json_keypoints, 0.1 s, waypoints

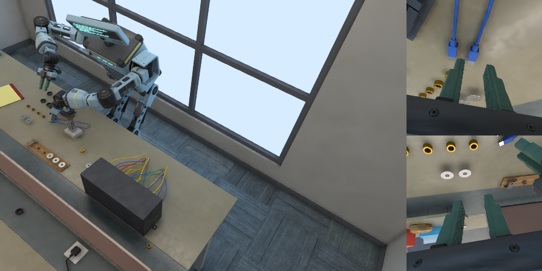R 510 -248 194, 62 13 -77, -20 98 0, 28. L 568 -116 55, 21 -36 -91, 88 47 2, 27. Base. Camera 1348 1387 1568, -62 -30 -72, -55 83 12
{"right": {"points": [434.9, -263.5, 286.1, 514.7, -270.9, 193.7, 505.0, -224.3, 193.8]}, "left": {"points": [542.4, -72.8, 163.6, 588.4, -105.4, 55.1, 547.2, -127.4, 54.3]}, "base": [0.0, 0.0, 0.000]}

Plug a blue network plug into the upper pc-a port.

{"right": {"points": [435.2, -264.0, 285.9, 515.2, -271.8, 193.7, 505.6, -225.1, 193.7]}, "left": {"points": [548.0, -85.2, 133.3, 594.4, -118.2, 25.2, 553.1, -140.1, 24.2]}, "base": [0.0, -0.1, 0.000]}
